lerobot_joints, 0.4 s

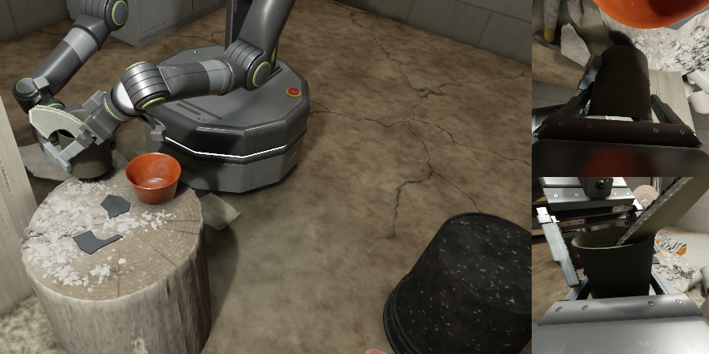R joints 29 -3 44 85 -69 75, 573 43 363, 17 97 -17, 99 -17 0, 94. L joints 24 -4 83 -144 85 121, 573 33 403, 23 -65 -72, 94 34 0, 110. Torso joints 304. Camera 1027 672 989, -67 -32 -67, -52 85 11
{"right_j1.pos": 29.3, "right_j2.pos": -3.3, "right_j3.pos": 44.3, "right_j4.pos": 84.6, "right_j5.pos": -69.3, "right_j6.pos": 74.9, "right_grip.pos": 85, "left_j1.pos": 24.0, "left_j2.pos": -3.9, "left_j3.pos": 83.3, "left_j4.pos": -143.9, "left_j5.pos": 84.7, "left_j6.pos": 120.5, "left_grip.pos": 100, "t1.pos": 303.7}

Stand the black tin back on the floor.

{"right_j1.pos": 29.3, "right_j2.pos": -3.3, "right_j3.pos": 44.3, "right_j4.pos": 84.6, "right_j5.pos": -69.3, "right_j6.pos": 74.9, "right_grip.pos": 80, "left_j1.pos": 23.9, "left_j2.pos": -3.7, "left_j3.pos": 83.2, "left_j4.pos": -143.3, "left_j5.pos": 84.3, "left_j6.pos": 120.3, "left_grip.pos": 87, "t1.pos": 303.8}
